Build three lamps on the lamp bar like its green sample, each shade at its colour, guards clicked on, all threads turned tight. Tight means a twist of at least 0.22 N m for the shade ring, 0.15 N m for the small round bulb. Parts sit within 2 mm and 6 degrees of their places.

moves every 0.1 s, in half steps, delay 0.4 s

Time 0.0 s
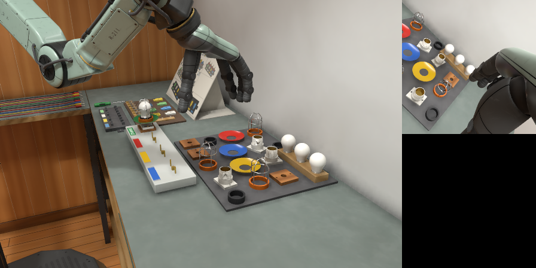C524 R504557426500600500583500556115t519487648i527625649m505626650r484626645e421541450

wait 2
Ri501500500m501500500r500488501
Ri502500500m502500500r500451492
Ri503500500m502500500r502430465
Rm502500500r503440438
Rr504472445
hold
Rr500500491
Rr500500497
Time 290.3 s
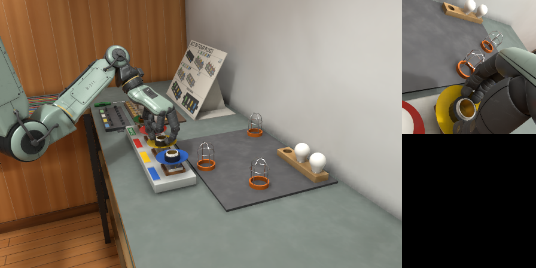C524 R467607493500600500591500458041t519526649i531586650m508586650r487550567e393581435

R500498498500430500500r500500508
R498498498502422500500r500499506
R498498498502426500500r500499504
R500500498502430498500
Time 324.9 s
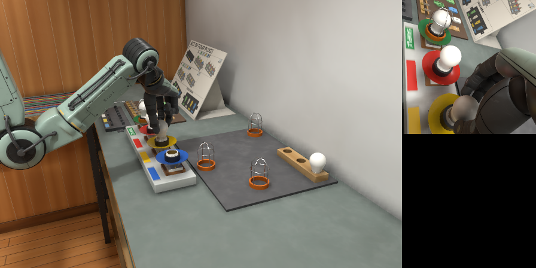C524 R467597493499600500543500590038t519528648i531584649m508585650r487549574e393581427

R498502502498568500500r500501497
R498502502498570500500
R500502502500572500500
R500502502500574500500t502509499m500495499r500501499
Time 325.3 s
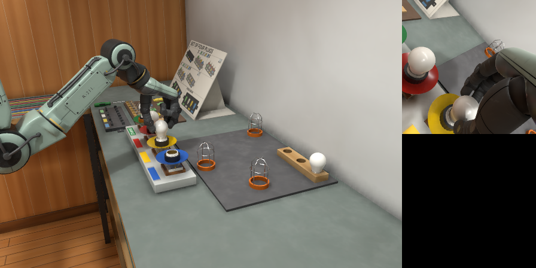C524 R467597493500600501583500555038t519527648i531584649m508584650r487550571e386582424

R500502502498574500500t501504500i500498500m500498500
R500502502498572502500t500499500i500501500m500501500r500500501
R500500502500522502500r500499501
R498500502498458500500t500499500i500501500
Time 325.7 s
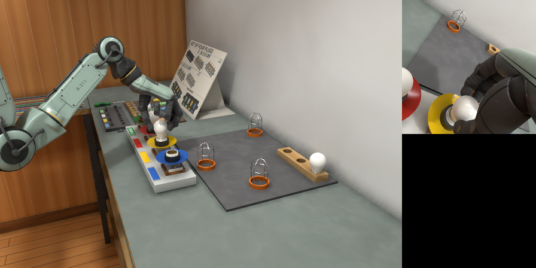C524 R467597493500600501600500505038t519527648i531584649m508584650r487551568e389581429

R498498498498426500500t500499500i500501500m500501500
R498496496500424500500t500498500i500503500m500502500
R500498498502428500500t500498500m500503500
R500500500502430500500
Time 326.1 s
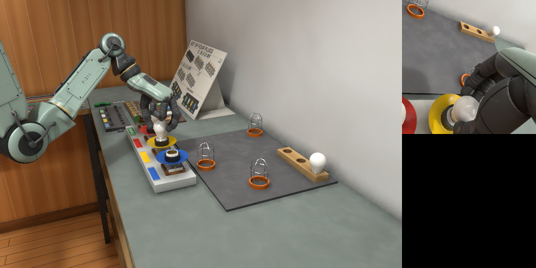C524 R467597494500600500600500491041t519526648i531585650m508586650r487550569e391581432

R500500500502430500500i500501500r500499502
R500500498502430498500t501499500i500501500r500499506
R500500498502430498500r500499507
R500500500500430500500i499501500r500499507
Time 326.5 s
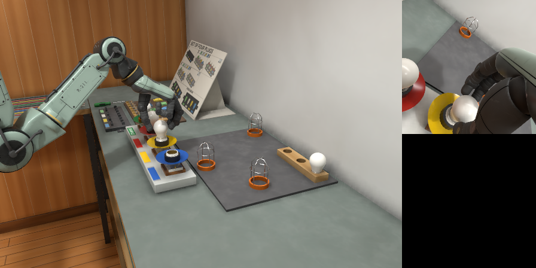C524 R466597493499600499586501551045t518524648i531588650m508589650r487550569e387582425

R502500500500428502500r500499505
R502500500500426502500t500502500i500499500m500498500
R502498498500426502500t500505500i500496500m500495500r500500502
R502498498500432502500m500495500
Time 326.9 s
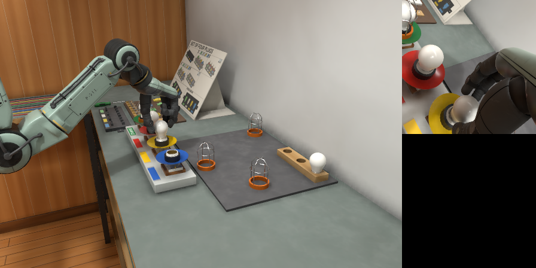C524 R466597493501600500554500584047t519523648i531589650m508589650r487549576e390581426

R502500498500450502500t500504500i500496500m500495500
R500500500500474502500t499500500i500501500m500499499
R498502500500500502500t500504499i500499500m500498499r500500498
R500504500500524500500t501509498i499497499m500496498r500500496
